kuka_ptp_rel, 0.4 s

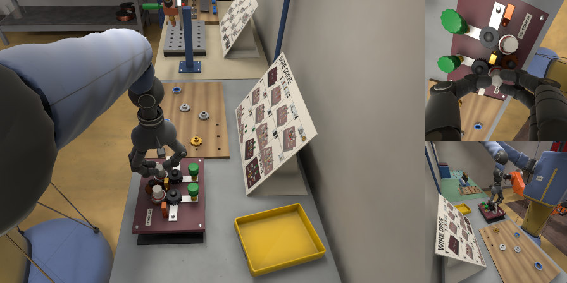R joints 121 40 -122 128 -67 12 -7, 599 -192 105, -1 0 -100, -100 -3 1, 13, tips 0 -19 158, 15 15 160, -15 17 160. Torso joints 608. Base. Camera 590 -725 730, 21 67 -71, 96 -29 1

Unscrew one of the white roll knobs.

PTP_REL {A1 1.30, A2 -0.44, A3 -1.86, A4 0.23, A5 1.81, A6 0.07, A7 -40.78}
GRIP(0.0)
SET_thumb({thumb_x 0.0, thumb_y 1.2, thumb_z -0.2})
SET_index({index_x 0.0, index_y -1.8, index_z -1.0})
SET_middle({middle_x 0.0, middle_y -0.9, middle_z -1.0})
